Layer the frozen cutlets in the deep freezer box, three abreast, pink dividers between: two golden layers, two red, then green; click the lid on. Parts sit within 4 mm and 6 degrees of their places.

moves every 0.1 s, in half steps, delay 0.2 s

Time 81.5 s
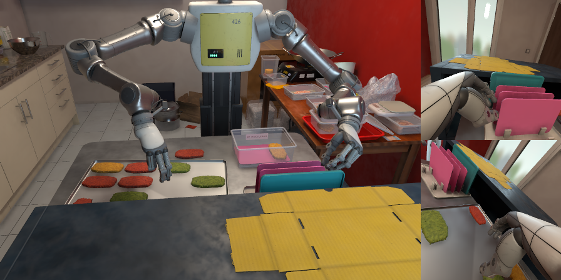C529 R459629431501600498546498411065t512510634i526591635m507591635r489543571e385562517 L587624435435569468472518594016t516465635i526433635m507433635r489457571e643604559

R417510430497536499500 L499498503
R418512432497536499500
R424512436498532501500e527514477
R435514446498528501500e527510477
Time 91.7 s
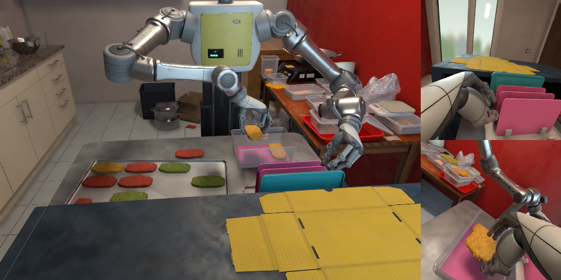C529 R538623490502600500599498512056t512514634i526586636m507586636r489545562e425561489 L588624435435569468472518594016t516465635i526433635m507433635r489457571e644604559

R495498503
hold
hold
hold
R499520503
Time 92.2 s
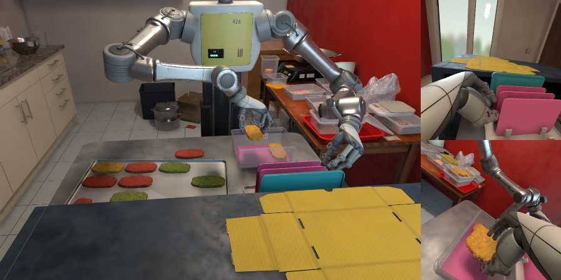C529 R538623490502600500599498512056t512514634i526586636m507586636r489545562e425561490 L588624435435569468472518594016t516465635i526433635m507433635r489457571e644604559

R497544503502500499500
R497566503e506540508
R497574503e507544510
R497566503
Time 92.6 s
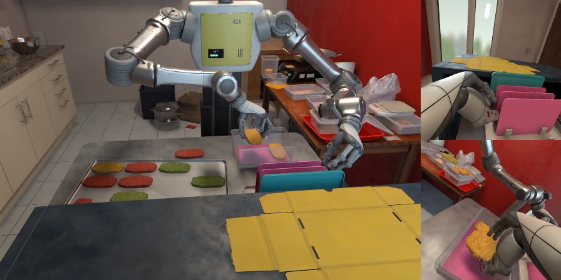C529 R538629490502600501599498512056t512514634i526586636m507586636r489545562e425564490 L588624435435569468472518594016t516465635i526433635m507433635r489457571e644604559

R497552503
R497536503
R498526501
R499512503
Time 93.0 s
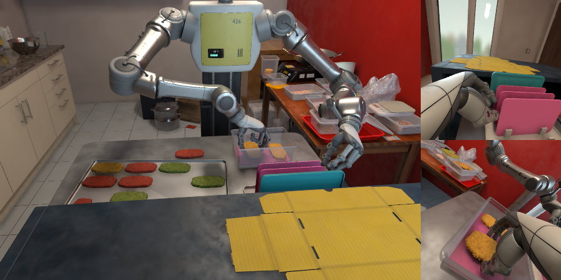C529 R538643490502600501599498512056t512514634i526586636m507586636r489545562e426573492 L588624435435569468472518594016t516465635i526433635m507433635r489457571e643604559

hold
hold
R498500501t501506500i499497500m500497499
R498500501499502503500t500502500i500499500m500499500
R498500501500502504500t500499500i500501500m500501500
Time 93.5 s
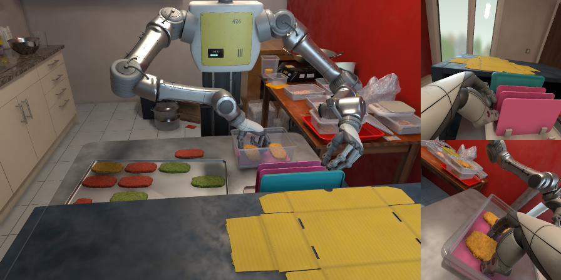C529 R538645491502600501599498512056t512514634i526585636m507586636r489545562e427575493 L588624435435569468472518594016t516465635i526433635m507433635r489457571e643604559

R499498503498500505500
Rt500499500i500501500m500501500
Rt500499500i500501500m500502500
Rt500497500i500503500m500504500
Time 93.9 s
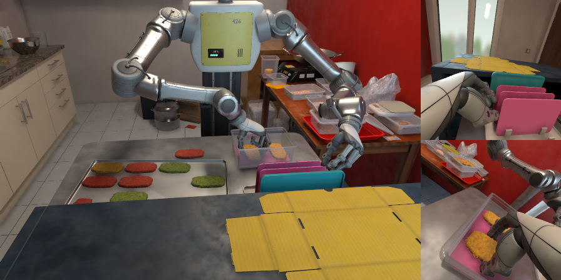C529 R538645490499600500599501511058t512512634i526587636m507587636r489545562e428574492 L588624435435569468472518594016t516465635i526433635m507433635r489457571e643604559

Rt499497500i500504500m500505500
R499498503501500502500t500502500i500498500m500498500r500498509
R503494503499500516500t501507500i500493500m500492500
R505488502496500530500t502510500i500489500m500489500r500499507
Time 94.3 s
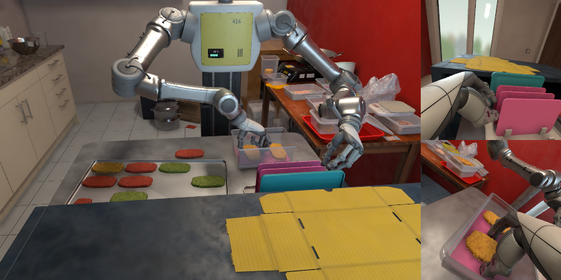C529 R538645490499600500599501511064t512510634i526589636m507590636r489545562e428574492 L588624435435569468472518594016t516465635i526433635m507433635r489457571e643604559

R508488503495500537500t502510500i500495500m500495500
R503488503495500537500t500501499i499499499m500499499
R497490503496500530500t500505499i499495499m499495499r500500499
R490494502498500521500t500506499i499494499m499494499r500500497
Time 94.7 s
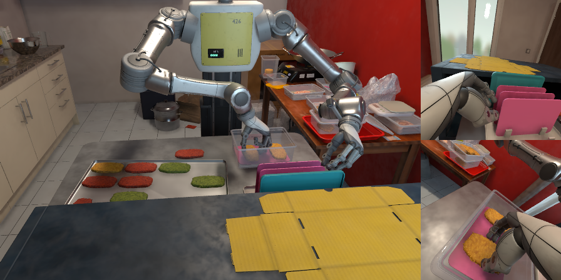C529 R538643490478598498597522511045t514520634i526581636m507581636r489543571e438568488 L588624435435569468472518594016t516465635i526433635m507433635r489457571e643604559

R487498501t500502500i500498500m500498500r500500501
R487498500499500503500t500499500m500500501r500500501
R487500500t500499501m500502501r500500502
R489500501
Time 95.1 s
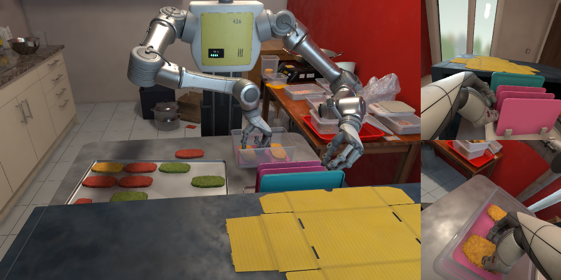C529 R537642490466594497594534510038t514523634i525577635m507578635r489543571e445563485 L588624435435569468472518594016t516465635i526433635m507433635r489457571e643604559

R490500502
R492500502t500501500
hold
R496498502
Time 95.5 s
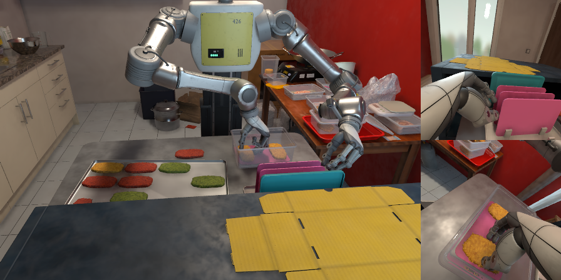C529 R535643490466594497593534510040t514522634i525578635m507579636r489543572e444563486 L588624435435569468472518594016t516465635i526433635m507433635r489457571e643604559

hold
hold
R514482502499500498500t500499500i500502501m500501500
R528464504501500493500t499495500i500506501m500505500
R529456506502500481500t499492500i500508500m500508500
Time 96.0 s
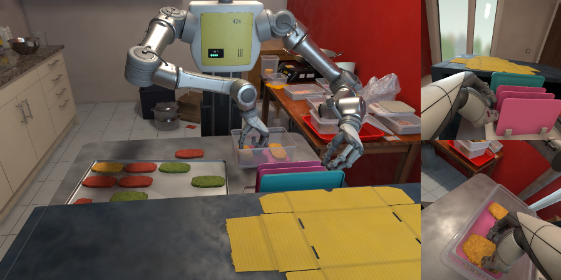C529 R534643490466594497593534510040t514523634i525578635m507579636r489543572e443563486 L588624435435569468472518594016t516465635i526433635m507433635r489457571e643604559

R520456506504500470500t498490500i500510500m500510500
R514456502503500463500t499492500i500508500m500508500
R504456500505496463500e444508513
R468462497505488469500e432488514
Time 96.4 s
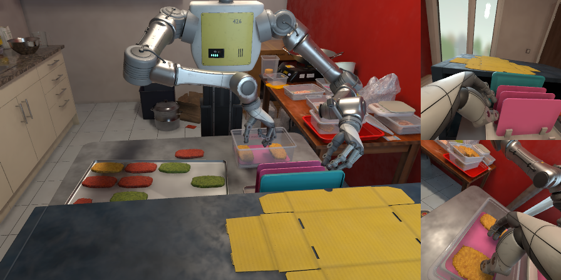C529 R541634491481598498598519511059t512513634i525589636m507589636r489543572e441562486 L588624435435569468472518594016t516465635i526433635m507433635r489457571e643604559

R430470491504478480500e411464517
R399478487502470490500
R388484486503468497500
R385486485502466499500
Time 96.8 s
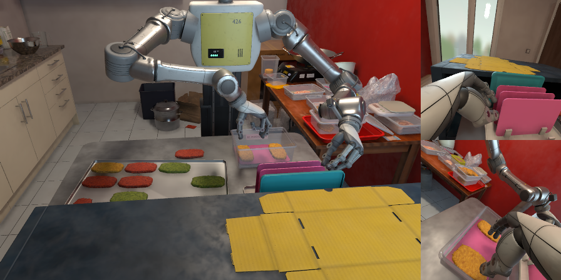C529 R534627489500600500598500522065t512511634i525592636m507592636r489543572e426560489 L588624435435569468472518594016t516465635i526433635m507433635r489457571e643604559

R384488487502466499500
R384492487501466502500
R383496486501466502500
R382500484503466501500
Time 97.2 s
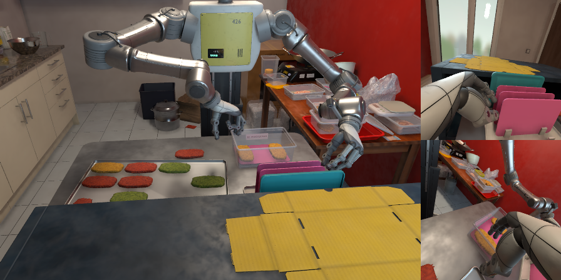C529 R510624486502600500590498544065t512511634i525592636m507592636r489543572e409551495 L588624435435569468472518594016t516465635i526433635m507433635r489457571e644604559

R382502484503466501500e459494530
R383508486502466504500e465488525
R385510485502466504500
R385514485501466502500
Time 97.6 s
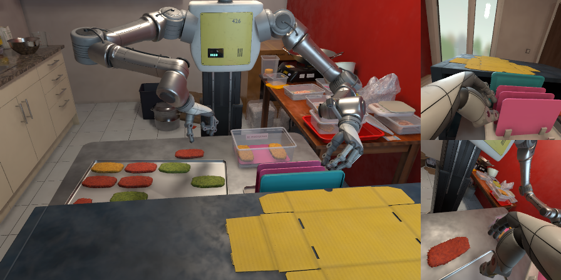C529 R487624482502600501577498564065t512510634i525592636m507592636r489543572e397550503 L588624435435569468472518594016t516465635i526433635m507433635r489457571e643604559

R384510483501466502500
R385514485501466502500e482496517
R385512485501466502500
R385514485501466502500
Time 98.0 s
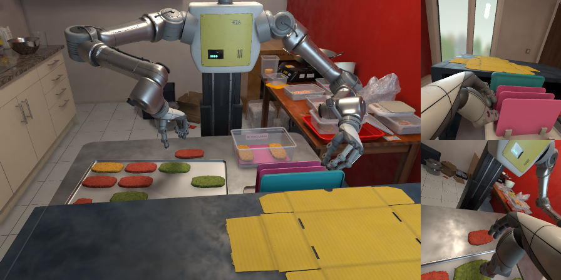C529 R463627479502600501559498580065t512510634i525592636m507592636r489543572e390549509 L588624435435569468472518594016t516465635i526433635m507433635r489457571e644605559

R385514485502466504500
R385512485502466504500e493500508
R385512485501468502500e493496508
R387512484501466502500
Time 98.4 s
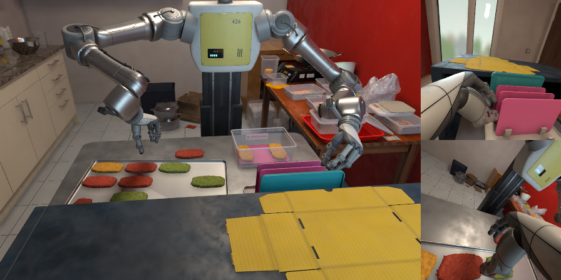C529 R440630475502600502539498592065t512510634i525592636m507592636r489543572e385548513 L587624435435569468472518594016t516465635i526433635m507433635r489457571e644604559

R388514486501466502500
R394514485499470503500
R406516488499474503500
R435524493500480504500
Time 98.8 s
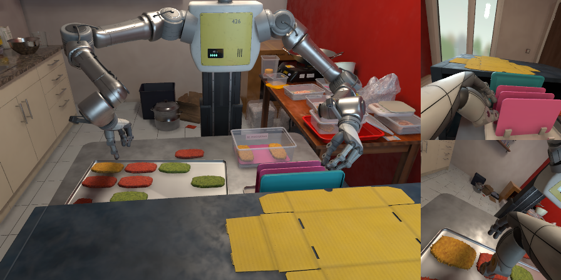C529 R417633471502600503516497599065t512510634i525592636m507592636r489543572e383548516 L587624435435569468472518594016t516465635i526433635m507433635r489457571e643604559

R463530497500488504500
R485526500501494502500
R495514503
R501504502
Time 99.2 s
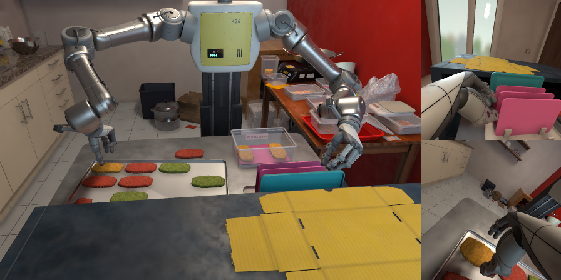C529 R405638470501600503504497600065t512510634i525592636m507592636r489543572e383551517 L587624435435569468472518594016t516465635i526433635m507433635r489457571e643604559

R502500504
hold
hold
hold
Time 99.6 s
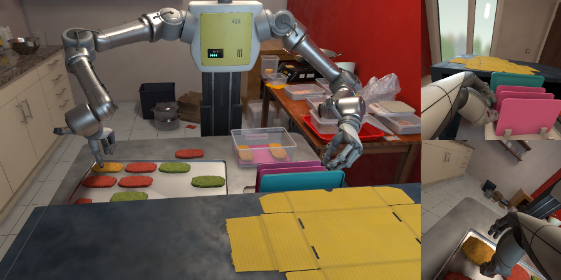C529 R404640470501600503504497600065t512510634i525592636m507592636r489543572e383553516 L587624435435569468472518594016t516465635i526433635m507433635r489457571e643604559

hold
R503498501
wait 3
R504514498498500501500t500502500i500498500m500498500e513506485
R505530496t500505500i500500499r500500499
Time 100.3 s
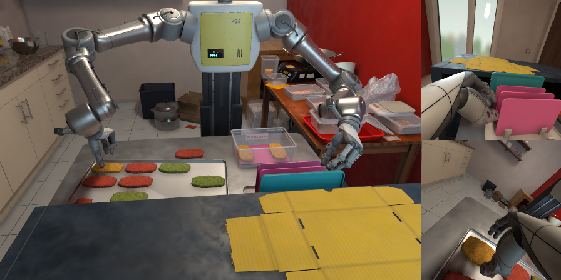C529 R405640470501600503504497600065t512510634i525592636m507592636r489543572e383553516 L587624435435569468472518594016t516465635i526433635m507433635r489457571e643604559

R503536497498500501500t501509499i500498499m500496499r500500497
R500530500t500499500i500499500m500499500r500501500
R501518502r500500501
R499510503
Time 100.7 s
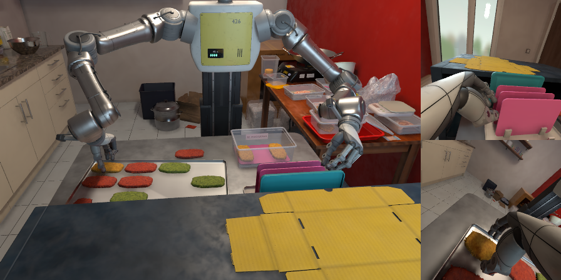C529 R405646468500600502504498600056t513517634i525590635m507589635r489543570e385555514 L587624435435569468472518594016t516465635i526433635m507433635r489457571e643604559

R499508503t500499500
R500510500
hold
hold
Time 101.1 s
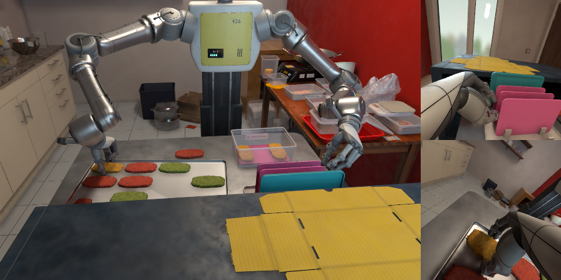C529 R405648469500600502504498600062t512512634i525590636m507590636r489543571e386557514 L588624435435569468472518594016t516465635i526433635m507433635r489457571e643604559

Rt500499500
Rt500498500
Rt500501500i500499500m500498500
Rt501504500i500495500m500495500
Rm500495500
Rt500499500i501500500m500500499
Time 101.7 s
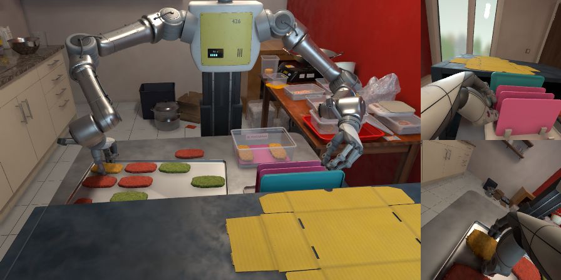C529 R405649468500600501504499600059t513514634i525590636m507589636r489543571e386557514 L588624435435569468472518594016t516465635i526433635m507433635r489457571e643604559

Rt500504500i500499500m500498499r500500499
Rt500508499i500497499m500497499r500500497
Rt500508500r500500497
Rt500508500m500496500r500500497
R500500504r500500497
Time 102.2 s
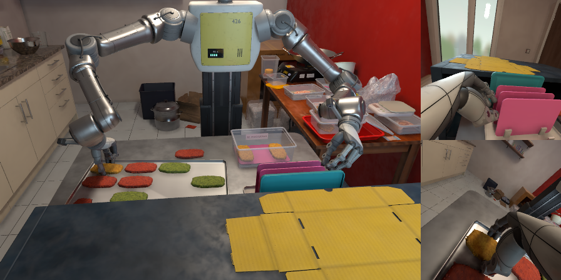C529 R405649468500600501504499600057t513514634i526588636m507587635r489543571e386557514 L588624435435569468472518594016t516465635i526433635m507433635r489457571e643604559

R500498504t501508499i499497500r500500497
R502494504t501508499r500500497
R502478504
R504458505500502500500t500508499i500496500m500496499r500501498
